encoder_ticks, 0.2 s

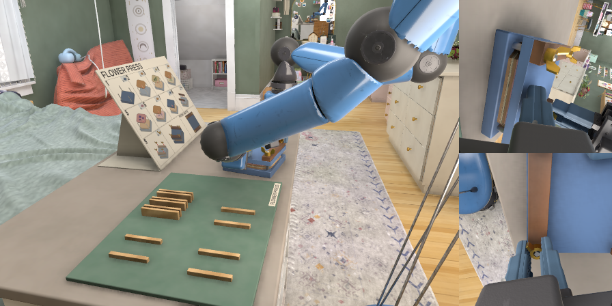R joints -2 1 100 0 -100 -89, 440 -201 73, 1 1 -100, 100 2 1, 15. L joints -15 28 35 71 -69 -21, 519 -104 59, -4 -90 -43, -2 -43 90, 0. Torso joints 752. Base. Camera 354 680 362, 24 -90 -36, -97 -25 -2
2026,2056,3182,2053,913,1033,15,1879,2365,2444,2861,1268,1809,0,752,0,0,2048

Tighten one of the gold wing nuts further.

2029,2066,3171,2049,903,1246,8,1873,2376,2407,2849,1296,1797,0,751,0,0,2048
